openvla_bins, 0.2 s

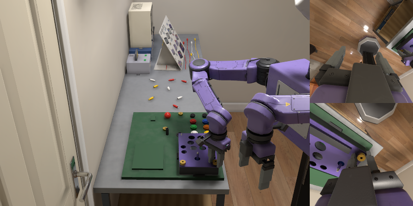R 245 237 1418, 2 87 49, 68 35 -65, 32. L 283 201 1007, 2 87 49, -32 -46 83, 94. Base. Camera 982, -2 -87 -49

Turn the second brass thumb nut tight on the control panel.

128 128 128 127 87 105 87 128 128 128 128 128 128 255 128 128 128
